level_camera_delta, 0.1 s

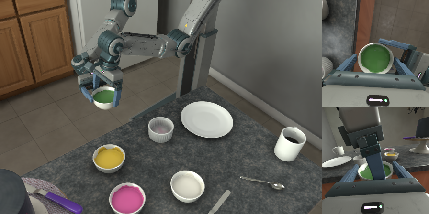R -160 731 877, 57 2 -82, -82 0 -57, 101. L -157 733 872, -13 99 -12, -70 0 71, 110. Camera 815, 4 67 75, 100 -7 0

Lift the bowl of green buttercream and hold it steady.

R500499500500500500491 L500500500500500500500
